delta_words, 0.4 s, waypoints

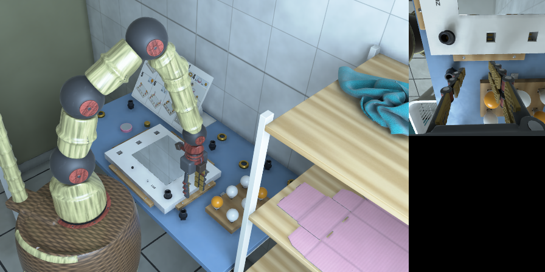R 14 1219 1085, 1 100 1, 71 -1 71, 52. Base. Camera 1307, 3 66 75, 100 -5 0

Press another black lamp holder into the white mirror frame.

R left 32 down 17 near 67 tipaway 0 B500500500
